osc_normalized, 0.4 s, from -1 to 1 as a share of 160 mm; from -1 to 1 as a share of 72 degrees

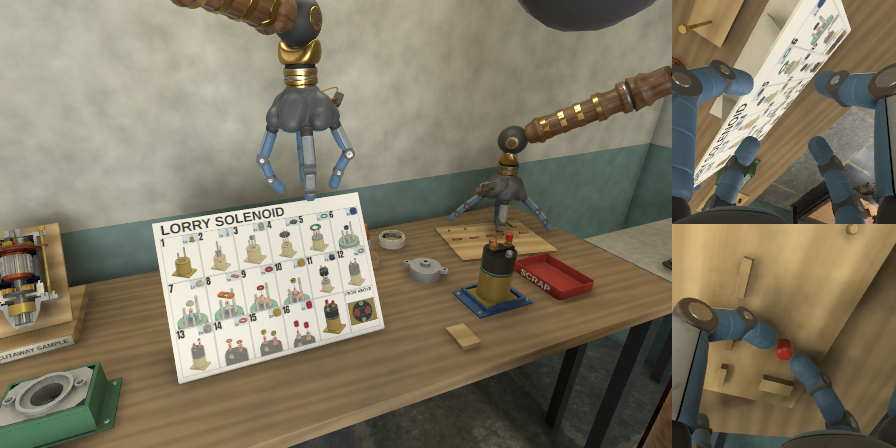R 698 -284 12, 0 0 -100, 81 -58 0, 25, tips 0 -22 163, 146 0 158, 0 22 163, -146 0 157. L 505 384 319, 0 0 -100, -17 -99 0, 83, tips 0 51 179, 52 0 179, 0 -51 178, -52 0 179. Base. Camera -191 553 569, 86 -28 -43, -32 -95 -3

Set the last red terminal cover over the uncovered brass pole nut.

[0.001, -0.001, 0.003, 0.000, 0.000, 0.000, 0.90, 0.000, 0.043, 0.000, 0.000, 0.000, 0.000, 0.000, -0.046, 0.001, 0.000, 0.000, 0.000, 0.000, 0.000, 0.000, 0.000, 0.000, 0.000, 0.15, 0.000, 0.000, 0.000, 0.000, 0.000, 0.000, 0.000, 0.000, 0.000, 0.000, 0.000, 0.000, 0.000, 0.000, 0.000]
